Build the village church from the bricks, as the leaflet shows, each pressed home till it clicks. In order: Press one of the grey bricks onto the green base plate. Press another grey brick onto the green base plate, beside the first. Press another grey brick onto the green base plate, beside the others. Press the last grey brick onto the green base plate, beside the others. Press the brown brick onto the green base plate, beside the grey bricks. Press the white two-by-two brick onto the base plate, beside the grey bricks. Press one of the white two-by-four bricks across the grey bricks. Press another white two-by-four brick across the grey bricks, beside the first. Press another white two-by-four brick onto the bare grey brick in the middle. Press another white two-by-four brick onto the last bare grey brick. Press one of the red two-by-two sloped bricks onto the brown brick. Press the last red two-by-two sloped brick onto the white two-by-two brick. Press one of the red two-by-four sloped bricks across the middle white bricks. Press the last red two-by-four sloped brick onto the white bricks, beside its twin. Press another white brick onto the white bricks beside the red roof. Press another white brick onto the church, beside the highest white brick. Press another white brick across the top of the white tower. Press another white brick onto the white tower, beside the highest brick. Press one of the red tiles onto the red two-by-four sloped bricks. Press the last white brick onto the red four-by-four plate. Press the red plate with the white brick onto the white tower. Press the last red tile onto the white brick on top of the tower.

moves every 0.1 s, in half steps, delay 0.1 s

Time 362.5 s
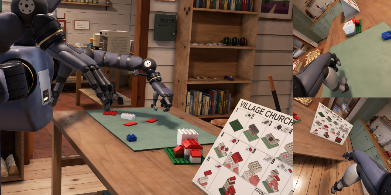C511 R465546464500600500600500497096t515488623i521606624m504606625r487607622l472604602e382550454 L520603698500600500426501567026t516482608i516426607m506457573r490460566l479461559e426548727

L471522611502472501500
L474524601500474500500
L479530584500478500500
L486538555500486500500
L493540530502494501500
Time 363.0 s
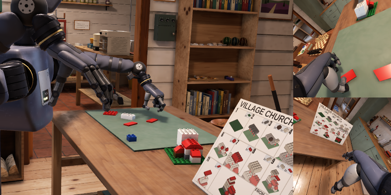C511 R465546464500600500600500497096t515488623i521606624m504606625r487607622l472604602e382550454 L514610722500600499414500551026t516482606i516424607m506457574r490460566l479461560e418550729

L498528513
L500516503
L500508500
hold
hold
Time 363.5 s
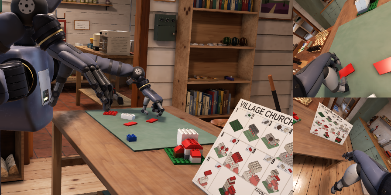C511 R465546464500600500600500497096t515488623i521606624m504606625r487607622l472604602e382550454 L514615724500600500413500549026t516482606i516424607m506457574r490460566l479461560e418550729

hold
hold
L500500497
hold
L501498498
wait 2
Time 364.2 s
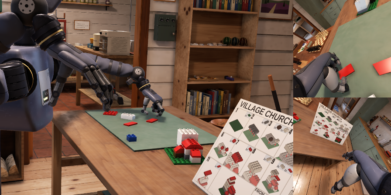C511 R465546464500600500600500497096t515488623i521606624m504606625r487607622l472604602e382550454 L514615724500600500413500549026t516482606i516424607m506457574r490460566l479461560e418550729

L500502500500498500500
L503512500
L503524500500496500500
L503532500
L501530498
L500522500
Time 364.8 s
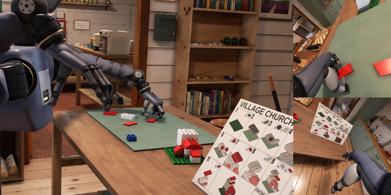C511 R465546464500600500600500497096t515488623i521606624m504606625r487607622l472604602e382550454 L514620724499600500412499547026t516482606i516424607m506457574r490460566l479461560e419551729

L500514500
L500508500
L499506502500500500500
hold
hold
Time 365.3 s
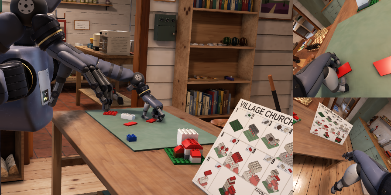C511 R465546463500600500600500497096t515488623i521606624m504606625r487607622l472604602e382550454 L514622724500600500412500547026t516482606i517425607m506457574r490460566l479461560e420551728

Lt500496500i500504501
hold
Li500504501
Lt501498500i501504501
Li501504501
Lt500502501i500504501
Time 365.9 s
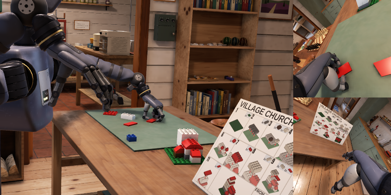C511 R465546463500600500600500497096t515488623i521606624m504606625r487607622l472604602e382550454 L515622723500600500412500547019t516478606i517429607m506457574r490460566l479461560e420551728

Lt500504501i500504501
L497506500i500504500
Lt500503500i501504500
Li501504501
Li500504501
Lt500499500i499500500
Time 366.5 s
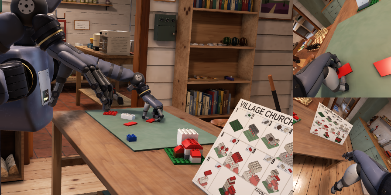C511 R465546463500600500600500497096t515488623i521606624m504606625r487607622l472604602e382550454 L515622723500600500412500547019t516480606i518436607m506457574r490460566l479461560e420551728

Lt500495499i500501499m500500498r500500499l500500498
Lt501493499i501503498m500500497r500500497
L499502502m500500497l501500497
L499498502t500495499i501507498m500500497r500500497
L500492500m500500497r500500497l501500498
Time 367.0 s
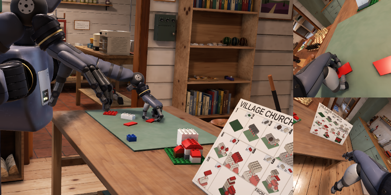C511 R465546464500600500600500497096t515488623i521606624m504606625r487607622l472604602e382550454 L514622724500600500412500547016t517477607i518434607m506457571r490460563l479461557e419551728

L500484500m500500497l500500498
L500470500m500500497r500500497l500500498
L498456499
L498436499m500500497r500499497l500499498
L500412500
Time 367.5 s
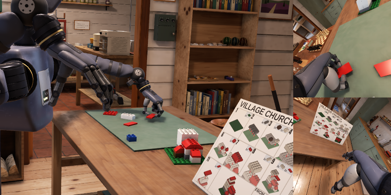C511 R465546464500600500600500497096t515488623i521606624m504606625r487607622l472604602e382550454 L514615724500600500412500547016t517476607i518434608m506457567r490460560l479460554e418551729

L500392500m500500497r500499498l500499498
L500380500
L500374500
L502372501m500499499r500499499l500499499
L501374498
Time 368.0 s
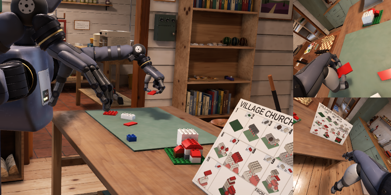C511 R465546464500600500600500497096t515488623i521606624m504606625r487607622l472604602e382550454 L514584724500600500412500547016t517476607i518434608m506457564r490459557l478459552e416548729

L502374497
L504376485500498500500m500499499r499499499e538464489
L509382464500496500500e537454488
L516400437502492501500e534456485
L523432407500488503500
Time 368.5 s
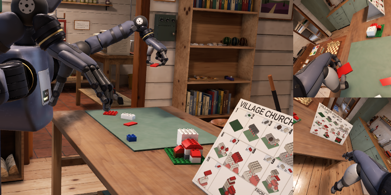C511 R465546464500600500600500497096t515488623i521606624m504606625r487607622l472604602e382550454 L516551719501600500411501545016t517476607i518434608m506455563r490458556l478458551e425541727

L530462387500484500500
L534484380500484500500
L530496377500484500500
L532500376500482500500
L532502376498482499500e546468472
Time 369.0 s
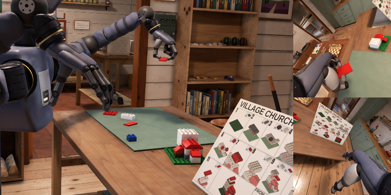C511 R465546464500600500600500497096t515488623i521606624m504606625r487607622l472604602e382550454 L523544688500600501405499532016t517476607i518434608m506455562r490458556l478458551e435534723

L532502376498484499500
L523500404498488499500
L511500453t498497498r500499500
hold
hold
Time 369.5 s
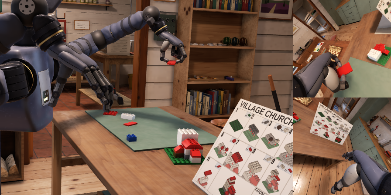C511 R465546463500600500600500497096t515488623i521606624m504606625r487607622l472604602e382550454 L529544665500600500402500522016t517476607i518434608m506455562r490457556l478458551e446527715

hold
hold
L516500447500492500500
L527500395500484500500
L532500371502484501500e569456429
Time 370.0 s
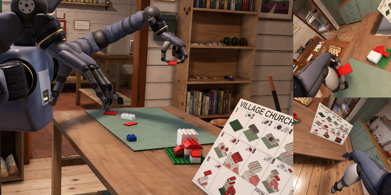C511 R464546464500600500600500497096t515488623i521606624m504606625r487607622l472604602e382550454 L531544658500600500402500518016t516476607i518434608m506455562r490457556l478458551e449526713

L532500371500484500500e565456421
L532498376500482500500e562460412
L529500379500482500500e561466403
L530506377501484498500e557474398
L531518380501484498500e551482396
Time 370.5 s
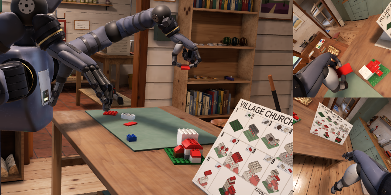C511 R465546464500600500600500497096t515488623i521606624m504606625r487607622l472604602e382550454 L540544624499600500400499502016t516476607i518434608m506455562r490457556l478458551e466515691

L527544392498486499500e545500408
L522574411498488499500e538518426
L514602445498492499500e531536459
L508618473e525548487
L503626492500498500500e520552500
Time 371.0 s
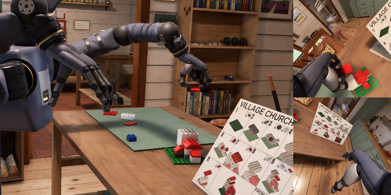C511 R465546463500600500600500497096t515488623i521606624m504606625r487607622l472604602e382550454 L546562601500600500400500491016t516476607i518434608m506455562r490457556l478458551e478517669

L501626498e518552503
L500618500e516550502
L499606502e512548504
L499584502e509540502
L499562502e506530502
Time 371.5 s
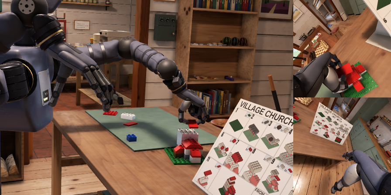C511 R465546464500600500600500497096t515488623i521606624m504606625r487607622l472604602e382550454 L546594601499600500400499491016t516476607i518434608m506455562r490457556l478458551e483530669

L500538500e505518496
L500522500
hold
hold
hold
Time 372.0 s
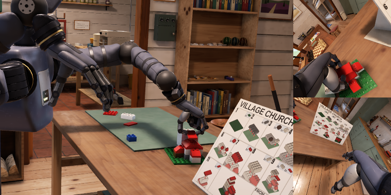C511 R465546464500600500600500497096t515488623i521606624m504606625r487607622l472604602e382550454 L546601601500600500400500491016t516476607i518434608m506455562r490457556l478458551e484535669

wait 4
L500498503494496501500
L504498505489492502500
L505496506486490502500
L505496506483488502500
L504496505483490502500
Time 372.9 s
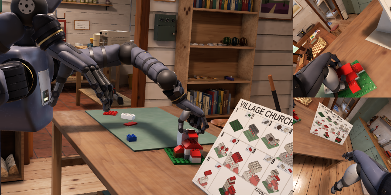C511 R465546464500600500600500497096t515488623i521606624m504606625r487607622l472604602e382550454 L546601601499600494401498486016t516476607i518434608m506455562r490457556l478458551e484536671

L504496505489492502500
L503498502494494501500
L500502500
hold
hold
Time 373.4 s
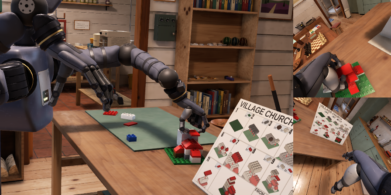C511 R465546464500600500600500497096t515488623i521606624m504606625r487607622l472604602e382550454 L547600602498599485402495479016t516476607i518434608m506455562r490457556l478458551e483538673

hold
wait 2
L500512500
L500522500500502500500
L500526503
L501520506
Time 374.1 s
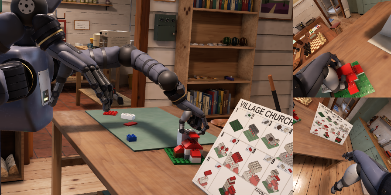C511 R465546464500600500600500497096t515488623i521606624m504606625r487607622l472604602e382550454 L547603602498599485402495480016t516476607i518434608m506455562r490457556l478458551e483539673

L499514504
L498510503
L499510502
L500510503
hold
